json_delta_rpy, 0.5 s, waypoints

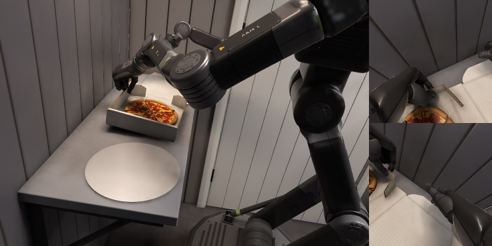R 563 -206 870, 4 19 -98, 94 31 10, 0, tips 65 96 80, 23 80 105, 5 84 111, -13 78 106, -32 69 91. L 564 -8 867, 7 -30 -95, -98 -18 -1, 0, tips 15 -40 124, 16 -53 125, 7 -43 67, -10 -40 60, -21 -40 54. Base. Camera 161 826 1248, 19 -86 -47, -96 -27 12

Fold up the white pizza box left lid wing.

{"right": {"position": {"x": 26.7, "y": 1.1, "z": -12.9}, "rotation": {"roll": 2.7, "pitch": -1.4, "yaw": 1.5}, "thumb": {"thumb_x": -0.7, "thumb_y": 0.1, "thumb_z": -0.6}, "index": {"index_x": -0.1, "index_y": 1.4, "index_z": 1.6}, "ring": {"ring_x": 0.0, "ring_y": -0.1, "ring_z": 0.0}, "little": {"little_x": -0.3, "little_y": 0.6, "little_z": 0.6}}, "left": {"position": {"x": -9.4, "y": -4.4, "z": 4.1}, "rotation": {"roll": -0.1, "pitch": 0.1, "yaw": -0.6}, "thumb": {"thumb_x": 1.2, "thumb_y": -10.4, "thumb_z": -4.2}, "index": {"index_x": 1.8, "index_y": 10.8, "index_z": -4.2}, "middle": {"middle_x": 0.0, "middle_y": -1.1, "middle_z": -4.3}, "ring": {"ring_x": -0.9, "ring_y": -1.8, "ring_z": -3.0}, "little": {"little_x": -0.1, "little_y": -1.0, "little_z": -2.4}}, "base": {"forward": -0.6, "left": -0.2, "turn_left": 0.0}}
